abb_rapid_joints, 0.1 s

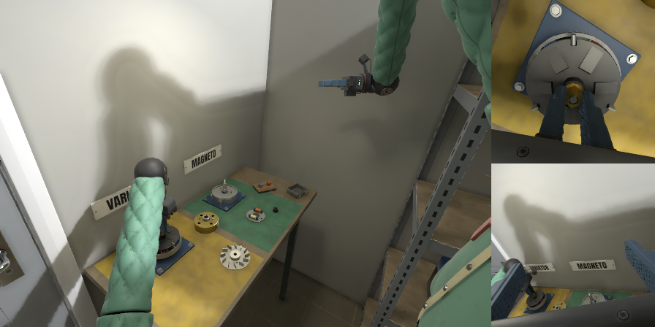R joints 146 -9 131 129 116 105 -133, 663 -411 517, 80 59 -7, 58 -80 -14, 110. L joints 43 26 -34 96 46 -116 156, 819 207 90, 0 0 -100, -88 -48 0, 16. Torso joints 743. Base. Camera 232 433 624, 62 -64 -44, -71 -71 4
T_ROB_R: MoveAbsJ [145.5,-9.1,131.0,129.3,116.0,105.0,-132.8], vmax, fine, tool0;
T_ROB_R: g_MoveTo 110.0;
T_ROB_L: MoveAbsJ [42.6,26.2,-34.1,95.7,45.8,-115.9,156.0], vmax, fine, tool0;
T_ROB_L: g_MoveTo 16.1;
Set_torso [742.8];
Set_base [0.0,0.0,0.0];

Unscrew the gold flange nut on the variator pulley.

T_ROB_L: MoveAbsJ [42.6,26.1,-34.2,95.7,45.9,-116.0,155.7], vmax, fine, tool0;
T_ROB_L: g_MoveTo 31.1;
